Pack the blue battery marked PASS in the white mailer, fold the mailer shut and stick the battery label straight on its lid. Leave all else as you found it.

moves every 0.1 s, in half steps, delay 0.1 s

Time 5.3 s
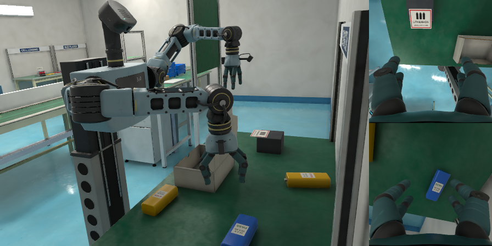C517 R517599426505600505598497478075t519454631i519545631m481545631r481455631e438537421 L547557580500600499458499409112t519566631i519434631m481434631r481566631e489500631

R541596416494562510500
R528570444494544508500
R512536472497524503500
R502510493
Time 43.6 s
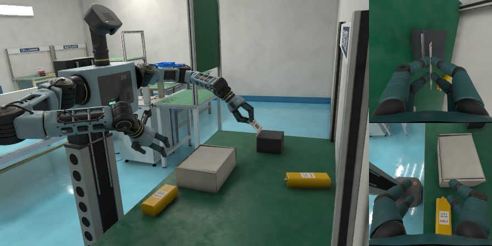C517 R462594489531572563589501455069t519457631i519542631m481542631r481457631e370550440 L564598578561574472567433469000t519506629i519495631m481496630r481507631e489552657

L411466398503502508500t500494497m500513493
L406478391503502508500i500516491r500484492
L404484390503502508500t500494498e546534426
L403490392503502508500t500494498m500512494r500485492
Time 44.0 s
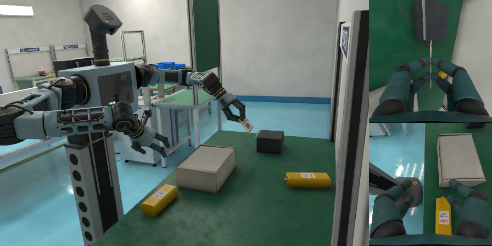C517 R462594489531572563589501455069t519457631i519542631m481542631r481457631e370550440 L549594560558577473570436467000t519506629i519495631m481495630r481507631e495557648

L403492392502502506500i500515491
L403496394502502506500
L403500392502502506500
L403504394502502506500
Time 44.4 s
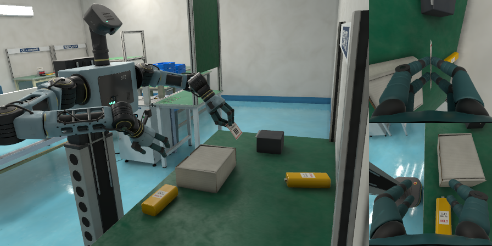C517 R462594489531572563589501455069t519457631i519542631m481542631r481457631e370550440 L533593542555579474572439466000t519506630i519495631m481495630r481507631e502563631

L403510394502502506500
L404514396501502504500
L408530401501502504500e503512382
L417542410e498502399
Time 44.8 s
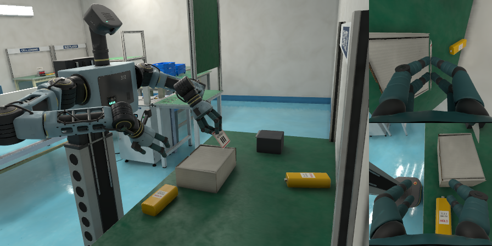C517 R462594489531572563589501455069t519457631i519542631m481542631r481457631e370550440 L516596524552581475573442464000t519506630i519495631m481495630r481507631e504568610

L443536442501502502500t500495498i500515492
L471520472
hold
hold
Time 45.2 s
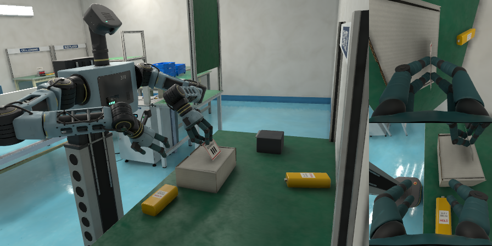C517 R462594489531572563589501455069t519457631i519542631m481542631r481457631e370550440 L509600516552582475573442464000t519506630i519495631m481495630r481507631e504568602

hold
hold
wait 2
L501500504
hold
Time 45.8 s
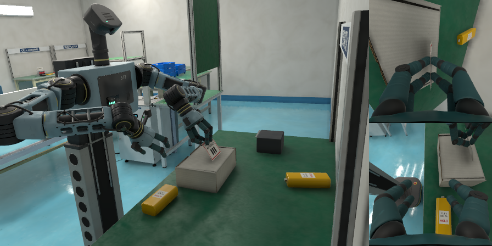C517 R462594489531572563589501455069t519457631i519542631m481542631r481457631e370550440 L509600516552582475573443463000t519506630i519495631m481495630r481507631e504568602

hold
hold
L493514505507502513500
L488528508513504525500
L484536510519504536500
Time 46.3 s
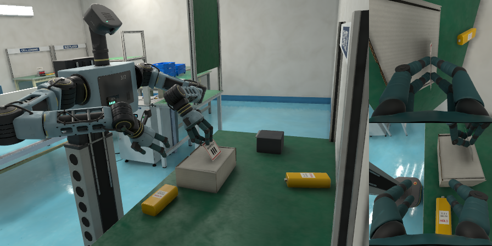C517 R462594489531572563589501455069t519457631i519542631m481542631r481457631e370550440 L509602516549584476575446462000t519506630i519495631m481495630r481507631e504568602

L484536510522502543500
L489534506523500547500
L493532505523500547500
L499528503522500543500
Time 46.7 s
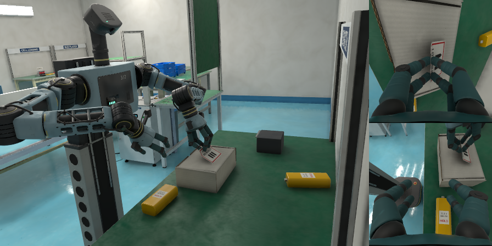C517 R462594489531572563589501455069t519457631i519542631m481542631r481457631e370550440 L507608517526596487585471456000t519507630i519495631m481495630r481506631e503569599

L501524502520500539500
L503518501515500531500
L503514501510500522500
L501508502505500513500
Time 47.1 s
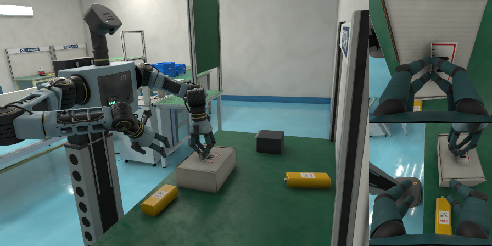C517 R462594489531572563589501455069t519457631i519542631m481542631r481457631e370550440 L506612517504600498589496454000t519507630i519495630m481495631r481506631e502569594

hold
hold
hold
L501508502t500496498i501510495m501509496r501489495
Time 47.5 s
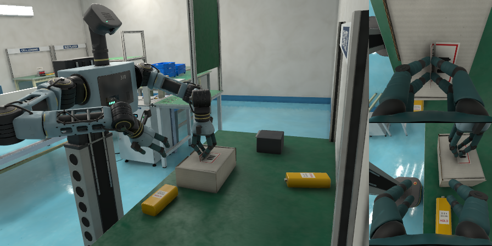C517 R462594489531572563589501455069t519457631i519542631m481542631r481457631e370550440 L506613517500600500589500454000t519507630i519496630m481495630r481506631e502569593

L504510501t500499500i500504499m500503499r500496499
L506512500501500502500t500501500i500499500m500499500r500501500
L508516497503500503500t500503500i500496500m500497500r500503500
L509516497504500505500t500505500i500494501m500495500r500505500
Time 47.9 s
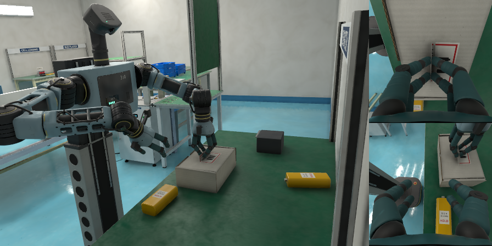C517 R461594489531572563589501455069t519457631i519542631m481542631r481457631e370550440 L507613517499600500589501454000t519509630i519496630m481494631r481508631e502569592

L508512497505500509500t500518500i500477502m500480500r500518499
L504508501503498509500t500524500i500468502m500479500r500526500
L501506502504498511500t500526500i500464502m500483500r500528500
L499506503503498509500t500522500i500470500r500524500
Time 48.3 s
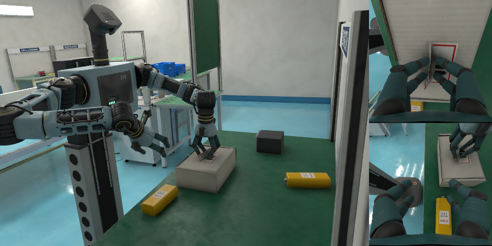C517 R462594489531572563589501455069t519457631i519542631m481542631r481457631e370550440 L508614517495600503589506454022t519521629i519482630m481477631r481519629e501569590

L495504504505498509500t500522501i500474498r500523501
L488504508505498507500t500520502i500475498r500521501
L481504513t500518503i500476498r500518502
L477506514t500504503i500497501m500503500r500504503
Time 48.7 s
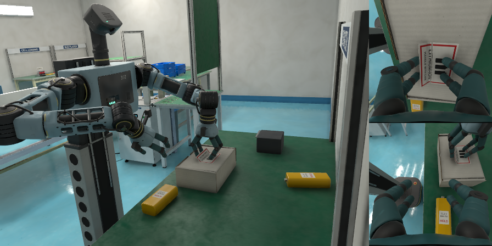C517 R462594489531572563589501455069t519457631i519542631m481542631r481457631e370550440 L507613517491600504589510455054t519534629i519464630m481472631r481534629e501569590

L481508513503500503500t500491501i500520500m500509498r500487501e503500508
Lt500482499i500529498m500514496r500477498e504496505
L490510508t500482498i500524496m500514496r500477497
Li500514497m500509498
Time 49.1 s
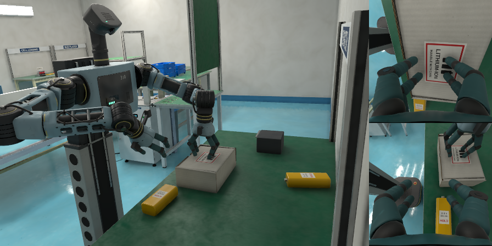C517 R462594489531572563589502455069t519457631i519542631m481542631r481457631e370550440 L505613518491599505589510455035t519528630i519477629m481481629r481527630e502568591

Lt500503502i500491502m500489503r500505502
L498504505t500507503
Lt500509503i500487503
Lt500509503m500493501r500508502
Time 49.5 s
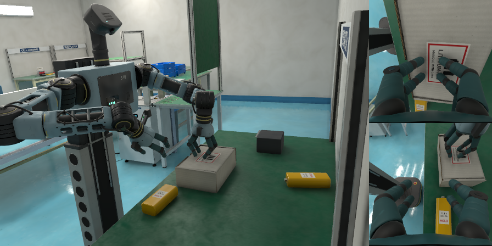C517 R462594489531572563589501455069t519457631i519542631m481542631r481457631e370550440 L503613519490599505589512455032t519524630i519476630m481476631r481523630e502568591

L503508501t500511502i500495500m500495500r500510501
L500510487t500520501i500489500m500489500r500518501
L497514473t500522500r500520500
L496516463t500523500r500520500
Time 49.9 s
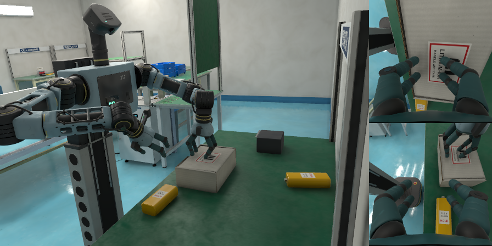C517 R461594489531572563589501455069t519457631i519542631m481542631r481457631e370550440 L503613518490599505589512455047t519530631i519467631m481468631r481530631e501568590

L497516461t499519500r500516500
L499516468r500513500
L505516479
L514516497
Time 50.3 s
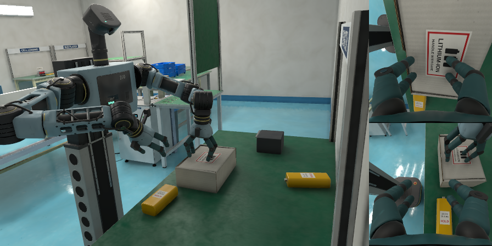C517 R461594490531572562589501455069t519457631i519542631m481542631r481457631e370550440 L502613513491599505589510456062t519541631i519462631m481462631r481543630e500567585

L519516517t500501500i500504500m500503500r500498501
L521516529t500493500i500510500m500509500r500489501
L524516538t501488499i500515498m500515498r500482499
L522516543t501487499i500514498m500514498r500482499
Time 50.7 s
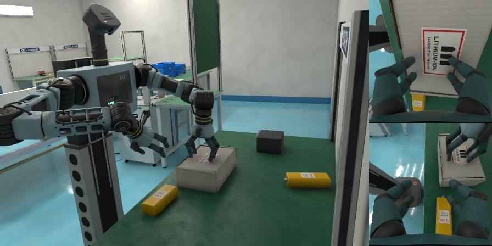C517 R461594488531572563589501455069t519457631i519542631m481542631r481457631e370550440 L505613513492600504589509455056t518539631i519467631m481467631r481540631e501567588

L518516545t501493500i500505499m500505499r500488499
L515512543t500500501i500497501m500497501r500497501
L514512540t500504501i500493501m500493501r500504501
L513512530t500506501i500492501m500492501r500506501
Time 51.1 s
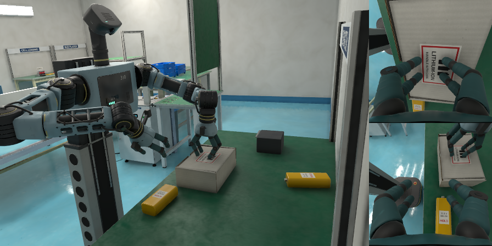C517 R462594489531572563589501455069t519457631i519542631m481542631r481457631e370550440 L508613519491599505589510455039t518529630i519474630m481474630r481527630e503567593

L505510521t500506501i500493501m500493500r500507501
L488502521t501506501r500507501
L469496526i500496500m500496500r500507501e506496523
L466502525t501504501i500497500e507492521
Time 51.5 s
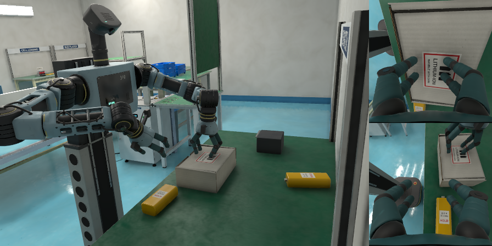C517 R462594489531572563589501455069t519457631i519542631m481542631r481457631e370550440 L507613523490599505589511455051t518534630i519467631m481467631r481532630e503567596

L472514518m500498500
L484516510i500498500m500498500r500501500
L491516503
L491516493
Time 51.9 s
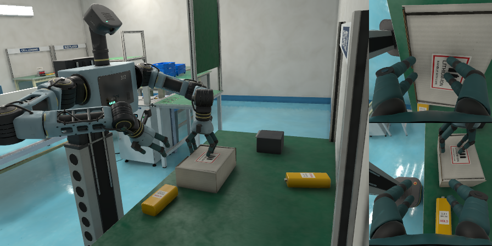C517 R462594489531572563589501455069t519457631i519542631m481542631r481457631e370550440 L504613525491599505589510455059t519539630i519464631m481464631r481538630e504566599

L487516481
L482514474t499498501r500500501
L479514469
L480514467t499500501
